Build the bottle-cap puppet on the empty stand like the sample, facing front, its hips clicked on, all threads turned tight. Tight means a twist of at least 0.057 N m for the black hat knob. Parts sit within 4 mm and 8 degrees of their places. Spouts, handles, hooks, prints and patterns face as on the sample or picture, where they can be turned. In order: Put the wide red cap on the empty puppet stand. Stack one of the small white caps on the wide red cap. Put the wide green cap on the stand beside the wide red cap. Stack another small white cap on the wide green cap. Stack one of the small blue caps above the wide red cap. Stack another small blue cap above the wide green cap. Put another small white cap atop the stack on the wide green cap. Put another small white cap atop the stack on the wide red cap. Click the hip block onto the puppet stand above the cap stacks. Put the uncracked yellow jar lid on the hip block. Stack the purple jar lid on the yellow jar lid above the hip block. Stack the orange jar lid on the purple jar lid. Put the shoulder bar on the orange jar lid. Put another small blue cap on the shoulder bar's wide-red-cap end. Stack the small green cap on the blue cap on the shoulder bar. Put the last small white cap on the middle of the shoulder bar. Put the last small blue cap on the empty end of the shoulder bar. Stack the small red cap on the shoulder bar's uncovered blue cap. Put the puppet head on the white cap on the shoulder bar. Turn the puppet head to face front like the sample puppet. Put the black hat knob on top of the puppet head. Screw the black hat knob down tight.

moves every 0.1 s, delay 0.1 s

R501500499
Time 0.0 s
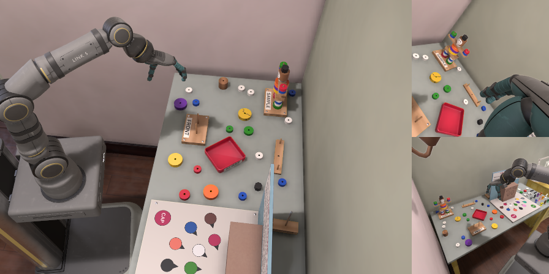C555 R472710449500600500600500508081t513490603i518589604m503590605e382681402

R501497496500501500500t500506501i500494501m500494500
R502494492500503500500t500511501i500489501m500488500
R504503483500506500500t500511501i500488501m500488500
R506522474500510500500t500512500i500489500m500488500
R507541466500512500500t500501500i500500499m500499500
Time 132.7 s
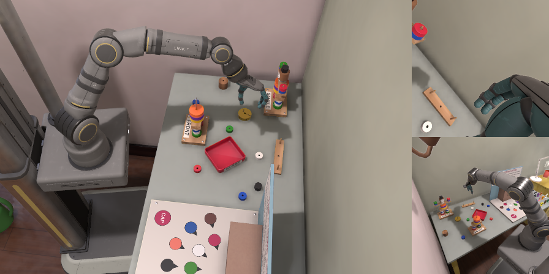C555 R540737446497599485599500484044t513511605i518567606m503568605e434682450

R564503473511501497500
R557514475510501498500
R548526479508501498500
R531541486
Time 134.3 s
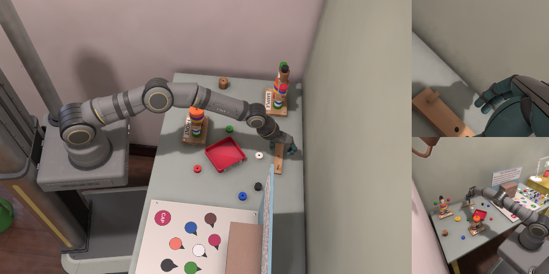C555 R567788435500600500598500482045t513511605i518568606m503568605e466718439

hold
hold
R499508499
R499517498500501500500t500502500i500497500m500497500
R499526498t500505500i500495500m500495500
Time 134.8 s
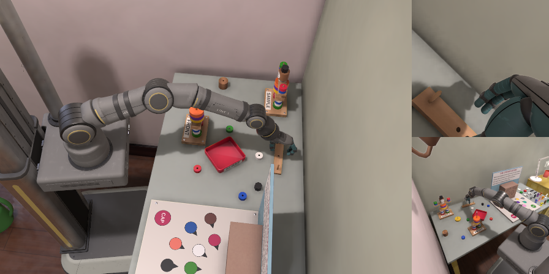C555 R567789435500600500598500482045t513511605i518568606m503568605e466719439

R500525498i500495500m500495500
R500517499t500505500i500494500m500495500
Rt500505500i500494500m500495500
Ri500494500m500495500
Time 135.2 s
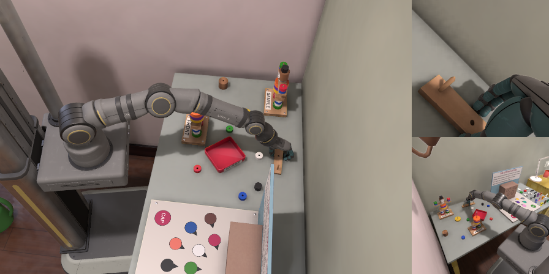C555 R567797435500600500598500481033t513516605i517561606m503562605e467724438

Rt500505500i500494500m500495500
Rt500501500i500499500m500495500
R500498500m500497500
R498490501t500506499i500495499m500499499
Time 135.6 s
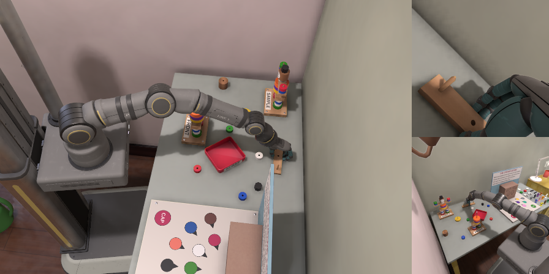C555 R567797435500600500598500481028t513517605i518558606m503557606e467724438

R494480502t500509498i500494499m500499499
R482468507m500498499e486460516
R469461512500499500500e476445521
R457458517t501507499
